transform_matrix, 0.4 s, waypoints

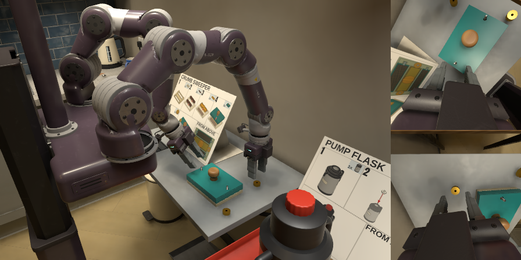R 498 -158 63, 0 0 -100, -98 -18 0, 46. L 347 2 86, 41 -26 -87, -85 -45 -26, 46. Base. Camera -107 -775 673, 45 76 -46, 85 -53 -5
right matrix: 0.184 -0.983 -0.003 0.498 -0.983 -0.184 0.003 -0.158 -0.003 0.003 -1.000 0.063; gripper: 0.046
left matrix: 0.325 -0.853 0.408 0.347 -0.854 -0.450 -0.261 0.002 0.407 -0.264 -0.875 0.086; gripper: 0.046
base: 0.000 0.000 0.000

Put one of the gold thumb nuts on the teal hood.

right matrix: 0.187 -0.982 0.005 0.501 -0.982 -0.187 0.000 -0.160 0.001 -0.005 -1.000 0.060
left matrix: 0.202 -0.873 0.445 0.354 -0.887 -0.355 -0.295 -0.008 0.416 -0.335 -0.845 0.088
